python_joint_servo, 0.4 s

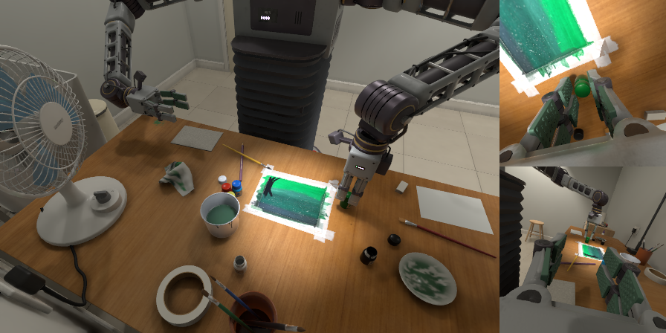R joints 60 74 -90 102 0 62 -120, 469 -198 133, 0 100 0, 100 0 -1, 58. L joints 86 66 -98 106 85 -79 -56, 533 329 55, 0 0 -100, -99 13 0, 26. Torso joints 261. Camera 962 266 525, -63 -30 -72, -40 92 -3
right.servo_j([1.044, 1.299, -1.576, 1.785, 0.002, 1.085, -2.098])
right.gripper.move(0.058)
left.servo_j([1.496, 1.144, -1.713, 1.854, 1.477, -1.376, -0.974])
left.gripper.move(0.026)
torso.move(0.261)

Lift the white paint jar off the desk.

right.servo_j([1.068, 1.133, -1.543, 1.676, -0.019, 1.028, -2.040])
left.servo_j([1.532, 1.107, -1.669, 1.833, 1.509, -1.437, -0.852])
left.gripper.move(0.043)
